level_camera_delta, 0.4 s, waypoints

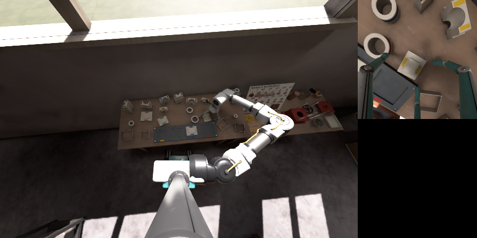R 277 1016 424, 0 100 1, 97 0 24, 126, tips 0 -97 199, 48 28 199, -48 28 199. Base. Camera 1062, 0 93 36, 100 1 0

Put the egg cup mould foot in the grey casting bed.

R500500500500500500482t500514501i495496500m506496500
